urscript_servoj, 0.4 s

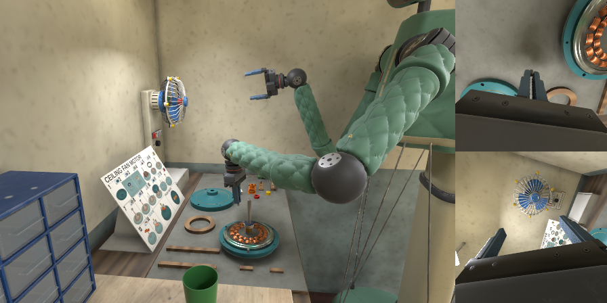R joints 19 -6 -27 134 -21 -76 78, 701 2 1346, 98 11 -17, -10 -42 -90, 110. L joints 41 49 -62 104 62 -91 40, 677 290 911, -10 1 -99, 14 99 0, 6. Torso joints 901. Base. Camera 401 1270 1403, 30 -92 -27, -95 -31 0
servoj([0.3271, -0.1111, -0.4758, 2.3439, -0.3661, -1.3199, 1.3655]) # right
rq_move(0) # right
servoj([0.7234, 0.8581, -1.0819, 1.8092, 1.0808, -1.5806, 0.6910]) # left
rq_move(241) # left
set_torso([0.901])
set_base([0.000, 0.000, 0.0000])

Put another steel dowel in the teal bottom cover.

servoj([0.3272, -0.1107, -0.4746, 2.3440, -0.3652, -1.3201, 1.3656]) # right
servoj([0.7132, 0.9718, -1.0569, 1.7656, 1.1267, -1.5253, 0.4412]) # left
rq_move(254) # left
set_base([0.000, 0.000, -0.0001])
